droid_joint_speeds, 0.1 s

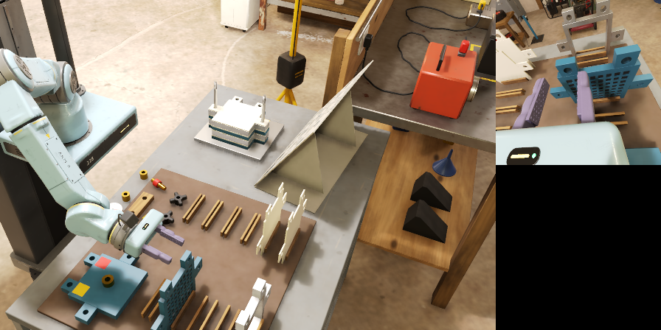R joints 60 52 29 97 111 45 2, 656 -362 156, 98 1 -21, 1 -100 1, 42. Torso joints 540. Base. Camera 1027 -869 962, -28 69 -66, 91 40 4

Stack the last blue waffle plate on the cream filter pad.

[-0.15, 0.12, -0.03, -0.22, 0.12, -0.04, -0.02, 0.42, 0.001, 0.000, 0.000, 0.00]
